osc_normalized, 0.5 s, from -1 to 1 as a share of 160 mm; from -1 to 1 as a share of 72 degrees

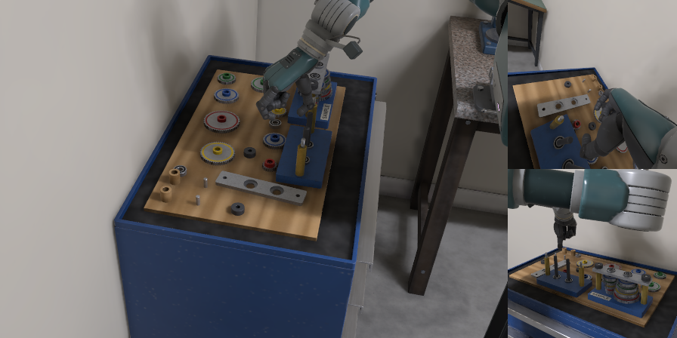R 465 -80 138, -3 4 -100, 81 58 0, 32, tips 16 13 113, 16 77 108, 6 43 74, -10 40 66, -22 39 60. Base. Camera 334 950 831, 14 -77 -62, -98 -21 3

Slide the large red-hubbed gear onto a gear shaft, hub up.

[0.366, -0.290, -0.061, 0.035, 0.020, 0.024, 0.73, 0.003, 0.057, -0.011, 0.005, -0.047, -0.012, 0.000, 0.000, -0.006, 0.000, 0.000, 0.000, 0.002, 0.000, -0.007, 0.000, 0.000, 0.000]
